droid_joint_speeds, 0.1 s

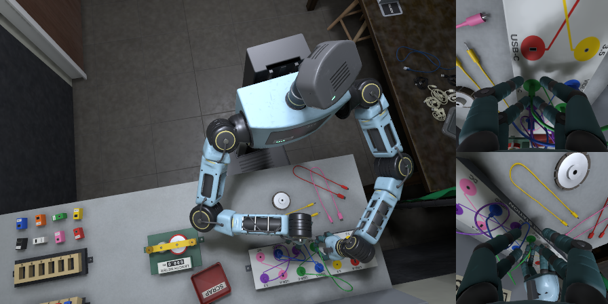R joints 55 32 -57 116 60 -100 -63, 442 -62 165, 19 17 -97, -67 74 0, 31, tips 19 -23 131, 19 23 131, -19 24 131, -19 -24 131. L joints 66 18 -73 74 -105 82 44, 526 22 79, -2 -24 -97, 99 -12 1, 23, tips 19 19 131, 19 -20 131, -19 -9 131, -19 8 131. Torso joints 729. Base. Camera 322 -302 1209, -23 8 -97, 30 95 0

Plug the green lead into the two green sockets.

[0.00, 0.00, 0.00, -0.01, 0.00, 0.00, -0.01, 0.72, 0.000, 0.000, 0.000, 0.000, 0.000, 0.000, 0.000, 0.000, 0.000, 0.000, 0.000, 0.000, 0.00, -0.02, -0.01, -0.04, 0.00, -0.01, -0.02, 0.80, 0.000, 0.000, 0.000, 0.000, 0.000, 0.000, 0.000, -0.119, 0.059, 0.000, 0.145, 0.068, -0.001, 0.000, 0.000, 0.00]
